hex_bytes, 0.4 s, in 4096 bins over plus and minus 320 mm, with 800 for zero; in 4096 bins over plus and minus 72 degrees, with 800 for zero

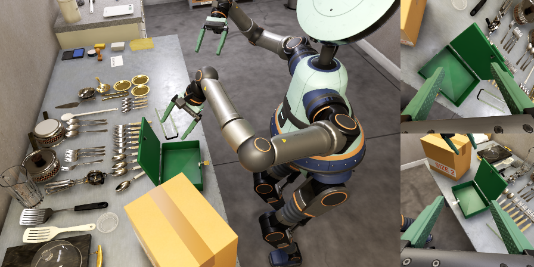R -1 594 1056, -32 54 -78, -91 5 41, 80. L -126 693 725, -52 85 -3, -74 -44 51, 80. Camera 1018, -4 71 71, 100 5 0

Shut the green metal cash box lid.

80080080080080080000087F86A9DE800800800000
